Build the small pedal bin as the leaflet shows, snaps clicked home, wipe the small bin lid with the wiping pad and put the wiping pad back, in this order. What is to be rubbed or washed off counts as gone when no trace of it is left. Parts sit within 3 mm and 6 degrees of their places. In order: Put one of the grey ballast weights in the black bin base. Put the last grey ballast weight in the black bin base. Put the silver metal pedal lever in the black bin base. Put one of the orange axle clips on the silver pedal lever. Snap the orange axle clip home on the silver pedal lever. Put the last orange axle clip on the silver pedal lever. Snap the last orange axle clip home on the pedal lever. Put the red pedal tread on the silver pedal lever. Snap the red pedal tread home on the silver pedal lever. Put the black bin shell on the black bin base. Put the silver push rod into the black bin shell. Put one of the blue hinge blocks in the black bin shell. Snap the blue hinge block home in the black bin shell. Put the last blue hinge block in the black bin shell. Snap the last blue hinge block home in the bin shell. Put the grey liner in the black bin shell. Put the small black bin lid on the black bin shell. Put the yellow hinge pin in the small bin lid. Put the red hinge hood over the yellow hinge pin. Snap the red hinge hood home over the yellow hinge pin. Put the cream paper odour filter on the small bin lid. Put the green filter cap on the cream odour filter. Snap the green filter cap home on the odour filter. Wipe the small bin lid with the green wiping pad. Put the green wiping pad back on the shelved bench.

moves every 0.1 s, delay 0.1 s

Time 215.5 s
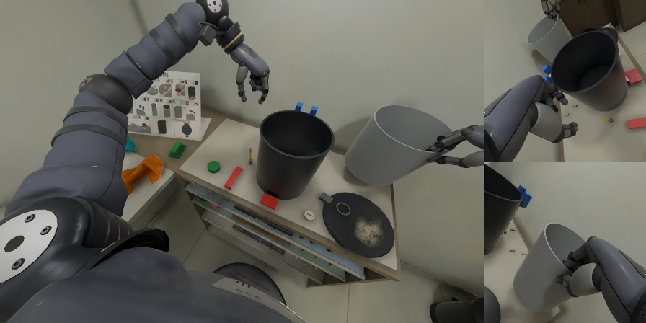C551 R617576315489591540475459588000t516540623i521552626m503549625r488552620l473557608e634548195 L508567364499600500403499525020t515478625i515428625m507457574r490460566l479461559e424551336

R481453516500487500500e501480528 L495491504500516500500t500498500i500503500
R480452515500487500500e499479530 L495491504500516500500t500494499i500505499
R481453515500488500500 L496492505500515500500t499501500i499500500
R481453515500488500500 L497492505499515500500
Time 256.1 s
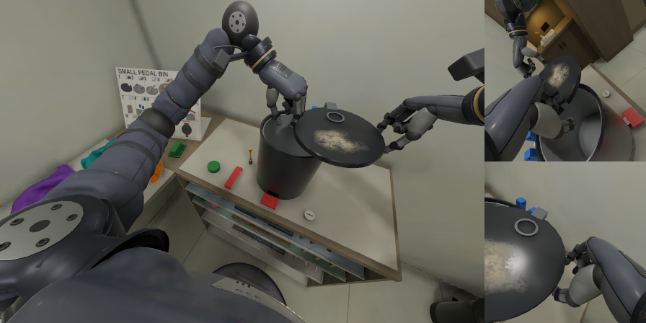C551 R582567319478597505525501597028t515517624i515576625m506544574r490540566l478539560e631528225 L526566334517598495419517556007t515469624i515438625m506456574r490460566l478461559e442572338

R462498514501510501500 L483499531500512500500
R463499514501510501500 L485499529500512500500i495468500e504487503
R467503512501509501500 L488502524500510499500e500485503
R473505509501506502500i502497499 L492505517500508499500e498487502
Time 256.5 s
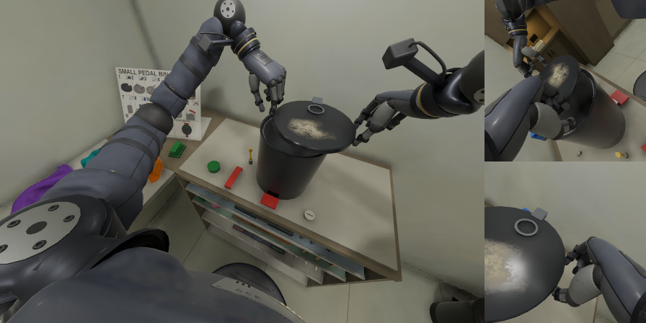C551 R569567324479597508541501591028t515517624i515576626m506544574r490540566l478539560e624521238 L517566349515599492429516568007t515469624i515438626m506456574r490460566l478461559e441568338

R482503506501503502500 L498504507500505500500i495469500e500492501
hold
hold
Li495470500
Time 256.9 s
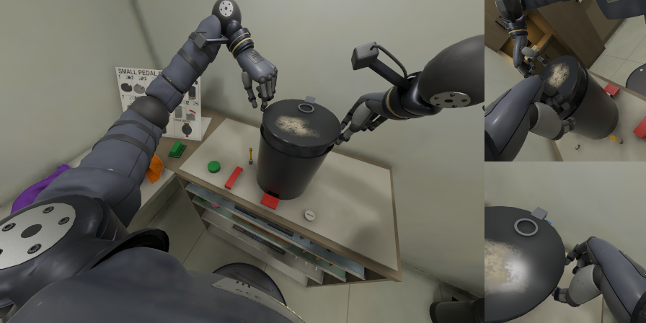C551 R563569327479597510547501588028t515517625i515576625m506544574r490540566l478539560e621519244 L513568355514599491434516573007t515469624i515438626m506456574r490460566l478461559e440565339

hold
L505500497
R492499501501500499500t512504499 L504501496500501498500
R491500501 L503503495500501497500
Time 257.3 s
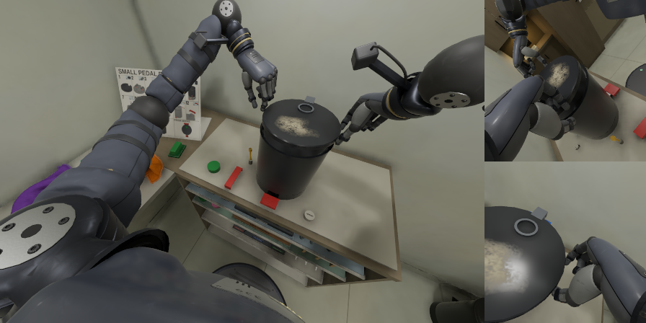C551 R563569327479597510547501588028t515517625i515576625m506544574r490540566l478539560e621519244 L513568355514599491434516573007t515469624i515438625m506456574r490460566l478461559e440565339

R492502501 L503506496
R493505502 L504507496
R494507502 L505507496
R494506502 L506507496
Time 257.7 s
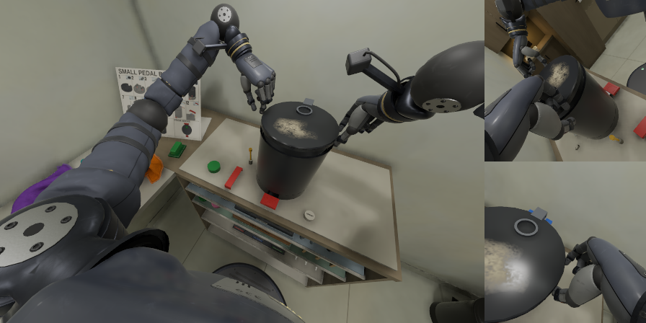C551 R562571326481598510547500588028t515517624i515576625m506544574r490540566l478539560e620519245 L512570355516598491434517573007t515469624i515438625m506456574r490460566l478461559e439567338

R494505502 L506506496i495469500
R493504502 L505505496
R494504502 L505505496i495468501
R494503502 L505504496
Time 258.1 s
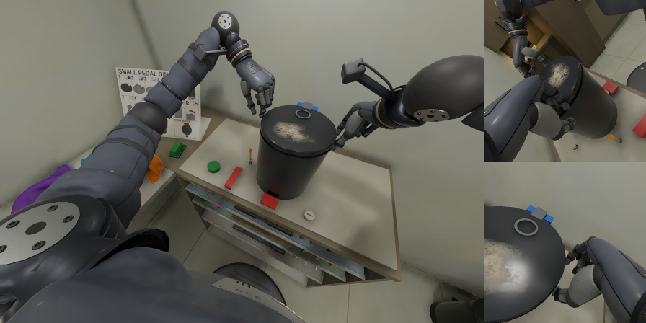C551 R562574326481598510547500588028t515517624i515576625m506544574r490540566l478539560e620520246 L512573355516598491434517573006t515469624i516439625m506456574r490460566l478461559e438569338

Li495468501
R494501501t512504500 L506500496
hold
Ri501498501
hold
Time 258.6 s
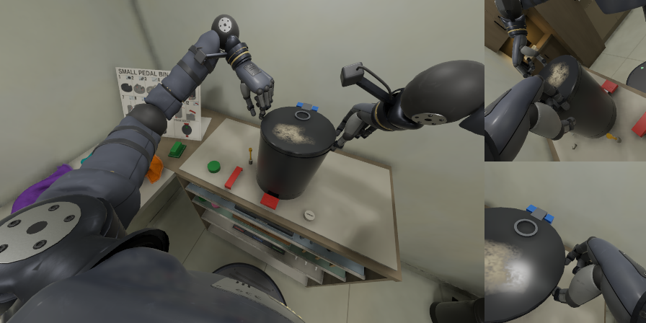C551 R562575327481598511547500588028t515517624i515576625m506544574r490540566l478539560e621521246 L512575355516598492434517573007t515469624i515438625m506456574r490460566l478461559e438569338

R494503501t512504500 L507499495500501500500
R495505501500499502500
Ri502498500 L507500496500500500500
L507500496
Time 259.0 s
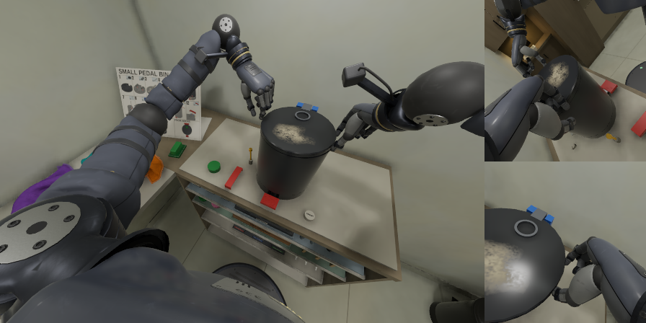C551 R563575327480597511547499588028t515517625i515576626m506544574r490540566l478539560e621521245 L512575355515598492434516573007t515469624i515438625m506456574r490460566l478461559e438569338

hold
hold
R498505500 L504499498
R501505498t513504499 L500499500i495469501
R504505497t512504499 L498499501
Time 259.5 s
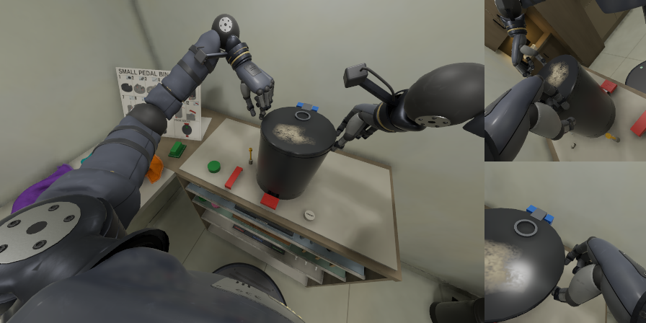C551 R563575326480597512547499589028t516517625i516576626m506544574r490540566l478539560e622521245 L512575355515598492434516573008t515469624i515435626m506456574r490460566l478461559e438569338

R505503497 L498498501i496476500
R504492498t508503499i500499499e500494494 L498491500i497481499
R504483498t505503499i499501499 L498484499i498486499
R504480497t502502500i498502500 L498482498i499492499e498485502
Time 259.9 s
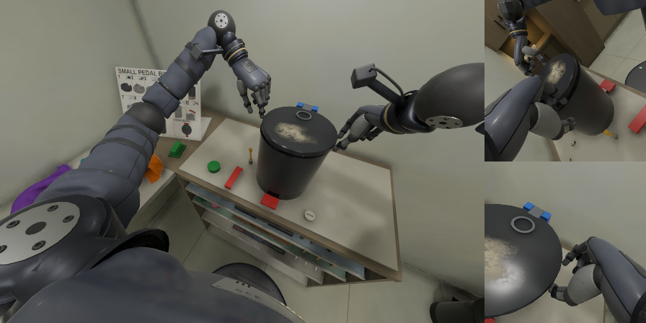C551 R565574324479597510546501589025t522519624i517574625m506544574r490540566l478539560e623521242 L510572356516598492434517573015t515469624i513421628m506456574r490460566l478461559e437568337

R503483497t501500500 L499484499i499499500e497483502
R502491499t498500500 L499490500i500504500e497488501
Rt493497501 Li502514499
Rt492497501 Li503518498
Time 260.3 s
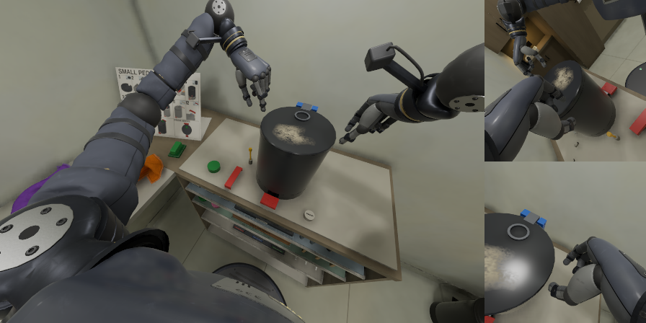C551 R566568324479597511546500589025t523520624i515576626m506544574r490540566l478539560e623519240 L509567356516598492434517573016t515469624i513419627m506456574r490460566l478461559e436563339

L500500500i502515498
Rt497499500 Li501509499
R500499499
hold
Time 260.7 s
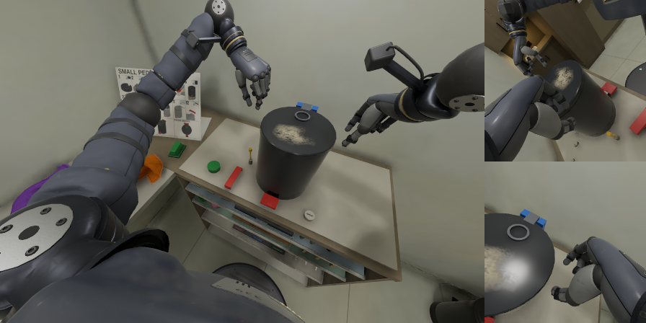C551 R566568324479597511546500589028t516517625i515577626m506544574r490540566l478539560e623519240 L509567356516598492434517573008t515469624i515436625m506456574r490460566l478461559e436562338

R500501498500499500500 L500500500499499501500t500505500i500496500
R501505491500494498500 L500502501493495503500
R503508484500489496500 L501504501488491504500
R505510480500486496500 L501506501486490505500
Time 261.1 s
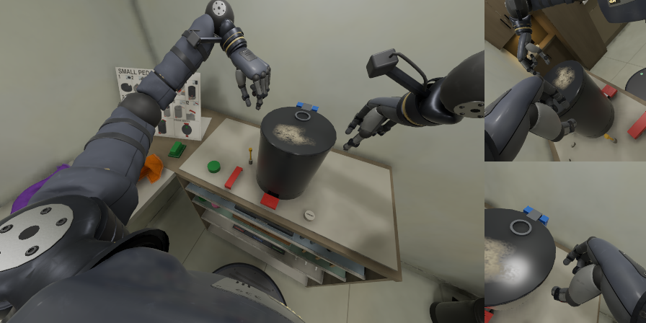C551 R566570321480598509541500591028t515517625i515576626m506544574r490540566l478539560e624520238 L509568356514598485430520569013t515473624i516434625m506456574r490460566l478461559e436562338

R505512477500485496500 L501506502486489505500
R505513477499485495500 L500506502486489505500
R505512477499484495500 L499506502486489505500
R504512477500484495500 L499506502485489505500
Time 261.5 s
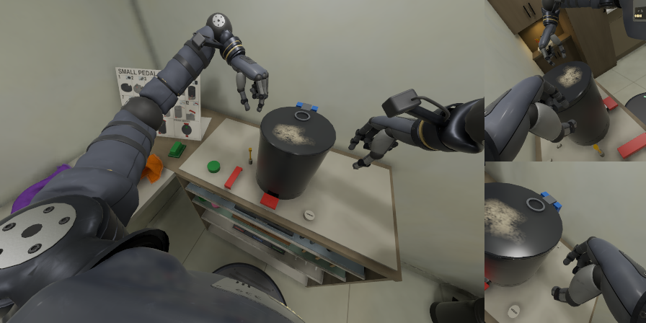C551 R569575311486599505519498598028t515517625i515576626m506544574r490540566l478539560e629525229 L509570356510594466418527551014t515474624i516433625m506456574r490460566l478461559e436565338

R504512477500484495500 L500506502486488505500
R505512477499484495500e507510476 L501506502486488505500
R505512476499484496500 L500507502486489505500
R504512477499484496500 L499507502486489505500
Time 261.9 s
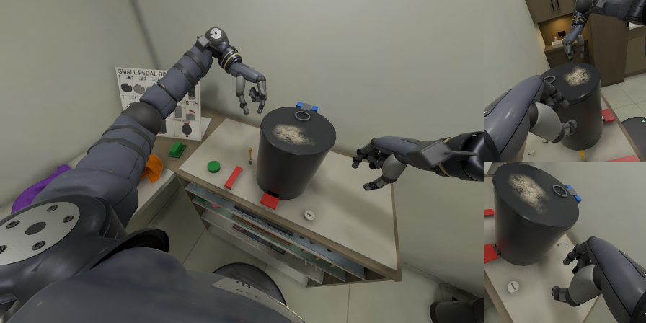C551 R571581300493600502491498600028t515517625i515576626m506544574r490540566l478539560e633533216 L509573357511583446408529526014t515474624i516433625m506456574r490460566l478461559e434569337

R504512477499485495500 L499509501486489505500
R504510480499487496500 L500510501486489505500
R503508485500490497500 L499511501486489505500e490507496
R502504492500494498500 L499513501486489505500e488507495
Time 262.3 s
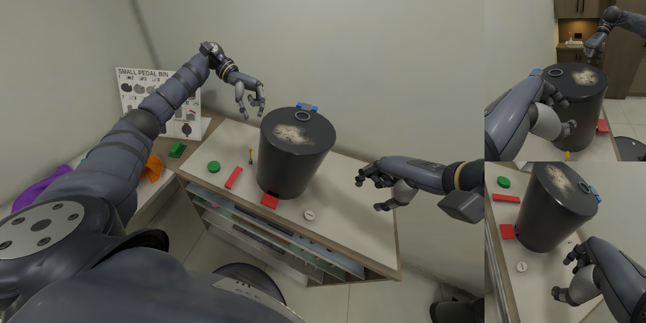C551 R573585292499600500473499596028t515517625i515576626m506544574r490540566l478539560e634537209 L509576357514572433403525506014t515474624i516433625m506456574r490460566l478461559e432572336

L499516502486489505500
R500500500 L500521502486489504500
L499526502486489504500
L499532501486489505500
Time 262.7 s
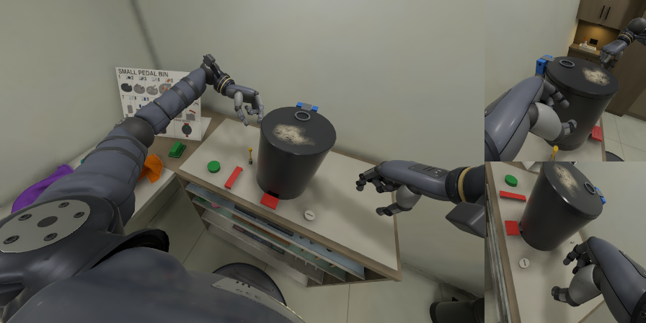C551 R573586290500600500469500595028t515517625i515576626m506544574r490540566l478539560e634538207 L509584357522558421403517485014t515474624i516433625m506456574r490460566l478461559e427576333

L500536500486489505500
L500538500486489505500
L499538501487490505500e492514491
L499535501491493503500e496511494
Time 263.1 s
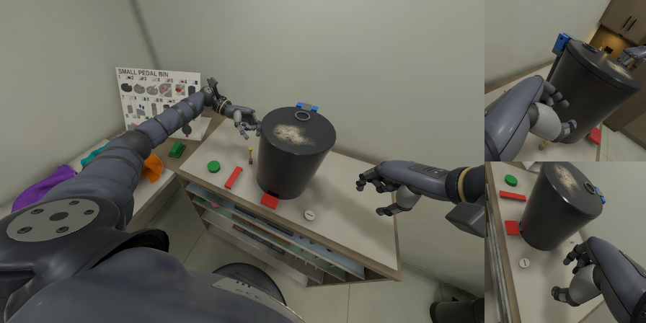C551 R573586290500600500469500595028t515517625i515576626m506544574r490540566l478539560e634538207 L509599357532542415406504467014t515474624i516433625m506456574r490460566l478461559e423584329

L500529500495496502500
L500516500
L500505500
hold
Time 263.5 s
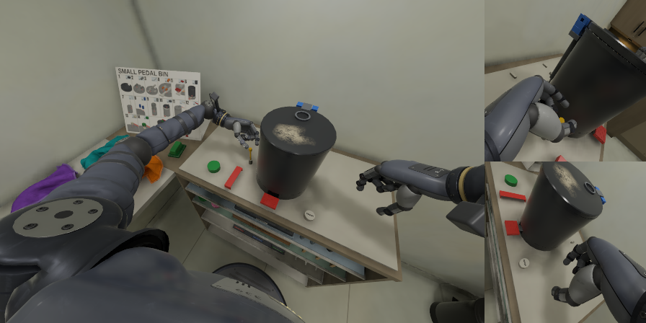C551 R573586290500600500469500595028t515517625i515576626m506544574r490540566l478539560e634538207 L509609357535536414408499462014t515474624i516433625m506456574r490460566l478461559e422588327

hold
L499508500
L498515499
L498515499
L499511500500500499500
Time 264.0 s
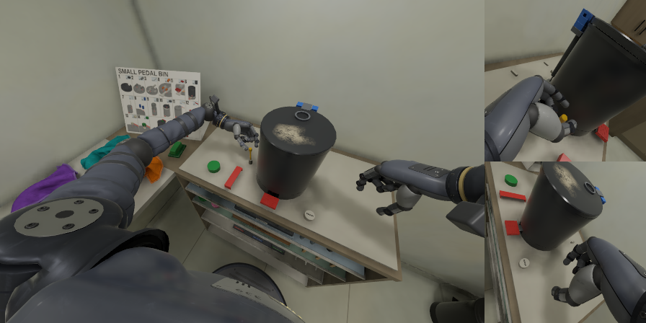C551 R573586290500600500469500595028t515517625i515576626m506544574r490540566l478539560e634538207 L509612357535537414408499462014t515474624i516433625m506456574r490460566l478461559e423590327

L500506500
hold
hold
Lt500497501i500504500
Lt500496501i500505500
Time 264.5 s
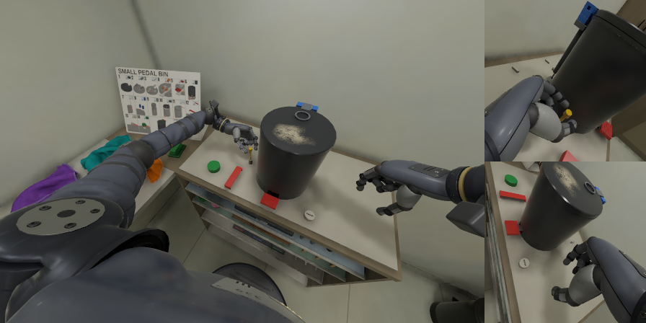C551 R573586290500600500469500595028t515517625i515576626m506544574r490540566l478539560e634538207 L509615357536536414408500462014t515474624i516433625m506456574r490460566l478461559e424591326

Lt500496500i500505500
Lt500494500i500505500
Lt499494500i500505500
Li500505500
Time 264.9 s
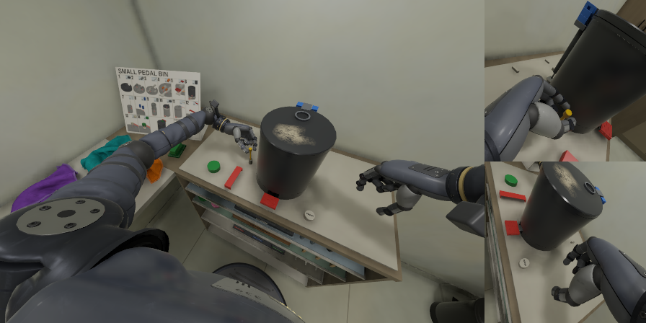C551 R573586290500600500469500595028t515517625i515576626m506544574r490540566l478539560e634538207 L509615357536536414408500462006t515468625i516439626m506456574r490460566l478461559e424591326

Lt500495500i501506500
Lt500498499i500502499
Lt501492497i501508497m500500499r500500499
Lt501485494i502513494m500500497r500500497l501500497
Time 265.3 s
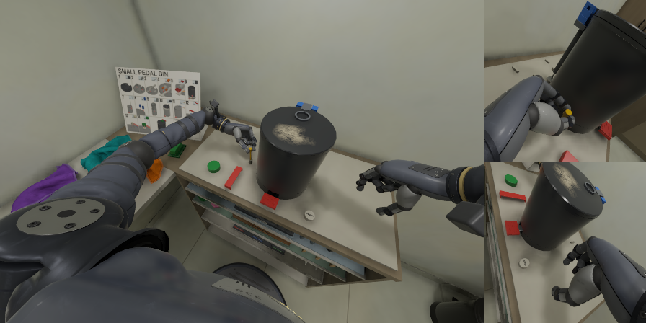C551 R573586290500600500469500595028t515517625i515576626m506544574r490540566l478539560e634538207 L509615357536536414408500462001t515466625i516442626m506456574r490460566l478461559e424591326

Lt502482493i503517493
Lt502483494m500500497r500500497
L500498500m500500497r500500497l501500498
L500489501t502485495m500500497l501500498
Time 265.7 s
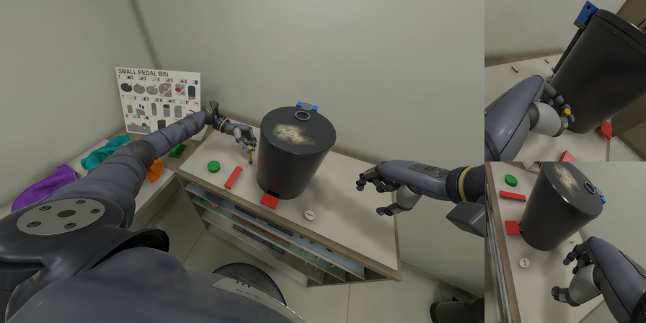C551 R573586290500600500469500595028t515517625i515576626m506544574r490540566l478539560e634538207 L509615357536536414408500462000t515463624i516443625m506456571r490460563l479461556e424591326

L499480501m500500497r500500497l500500498
L500477500
L500479499m500500497r500499497l500500498
L500488500
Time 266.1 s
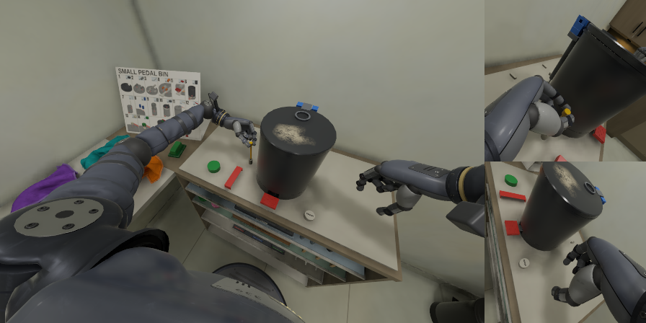C551 R573586290500600500469500595028t515517625i515576626m506544574r490540566l478539560e635538207 L509607357536536414408500462000t515463624i516443625m506456568r490460560l479461554e422589327

hold
L500500500m500500497r500499498l500499499
hold
L501499500501500501500
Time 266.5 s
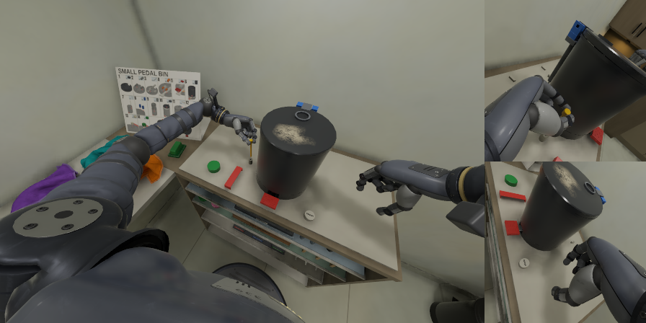C551 R573586290500600500469500595028t515517625i515576626m506544574r490540566l478539560e634538207 L509605357536536414408500462000t515463624i516443625m506456565r490459557l479460552e421588327

L507491505504498504500m500499498r499499499l500499499
L515482511508496506500
L521476515511495509500e507476512
R500500500 L524472517512494510500
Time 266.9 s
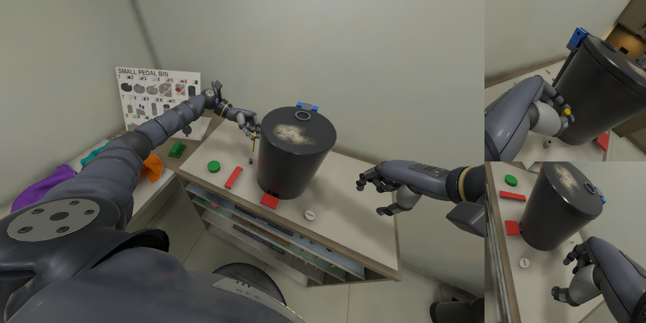C551 R573586290500600500469500595028t515517625i515576626m506544574r490540566l478539560e635538207 L513601360536546419409497458000t515463624i516443625m506455563r490458556l478459551e423585329

L524471518512493511500
L524471517513493511500
L525471517513494511500
L525471517513494511500
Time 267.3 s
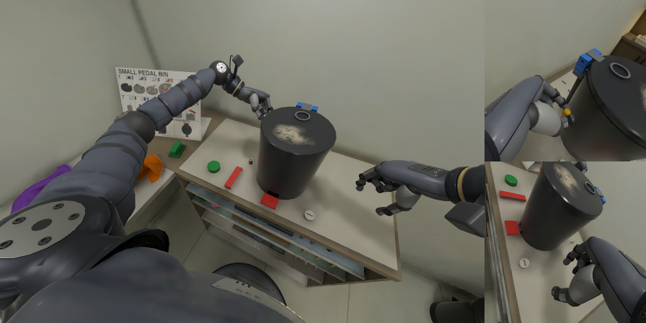C551 R573586290500600500469500595028t515517625i515576626m506544574r490540566l478539560e635538207 L524589369534566433415491448000t515463624i516443625m506455562r490458556l478459551e429573335

L526472516513493510500
L527474515513493510500
L528478513513494511500
L530481510513494511500
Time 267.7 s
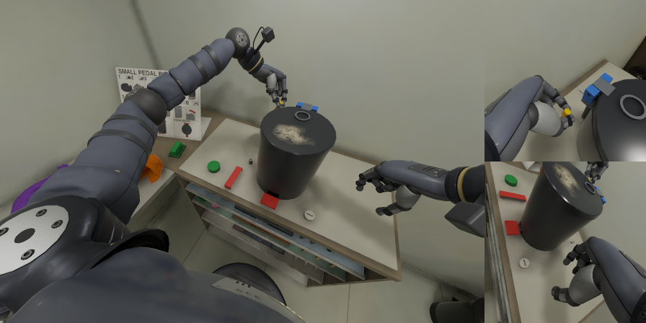C551 R573586290500600500469500595028t515517625i515576626m506544574r490540566l478539560e635538207 L536577377527583451422489438000t515463624i516443625m506455562r490458556l478459551e440560339

L533484506513493511500e532471501
L535487504513493511500e534473498
L537491501513494510500e537476496
L538495498513494510500
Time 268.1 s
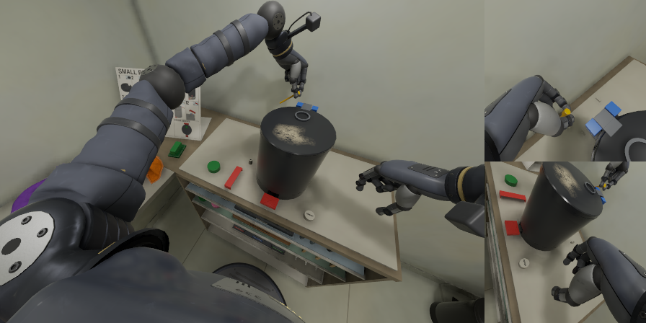C551 R573586290500600500469500595028t515517625i515576626m506544574r490540566l478539560e634538207 L550571380516594470431489429000t515463624i516443625m506455562r490458556l478459551e456548340

L538497495513493511500
L538499491513493511500
L536500486513494510500
L531500482513494510500
